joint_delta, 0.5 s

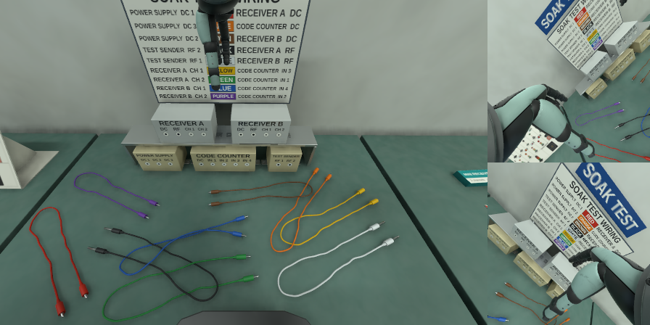R joints 145 39 -93 89 -106 94 -130, 467 43 432, 0 0 -100, 100 0 0, 81, tips 13 -10 103, 18 89 104, 3 90 105. L joints -49 100 110 112 151 -123 73, 308 398 461, 0 0 -100, -100 0 0, 59, tips 13 10 104, 13 -88 104, 5 -37 63. Torso joints 228. Base. Head 0 39. Camera 152 2 552, 68 0 -73, 0 -100 0

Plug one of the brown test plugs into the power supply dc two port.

L501494494508495509495468t500477487i500523487m500500499
